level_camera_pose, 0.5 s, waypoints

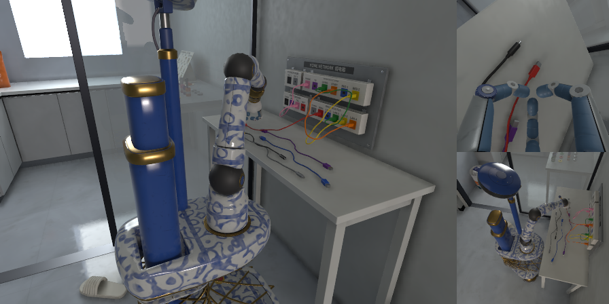R 97 389 1354, -10 79 61, 79 -31 53, 14, tips 0 -14 133, 13 8 132, -13 7 133. Base. Camera 443, 0 39 92, 100 1 0
R524597588490579561579469553014t500500500i500500500m500500500 B500500500

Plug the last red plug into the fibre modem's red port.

R521609599492578561580468551019t500497500i502501500m498502500
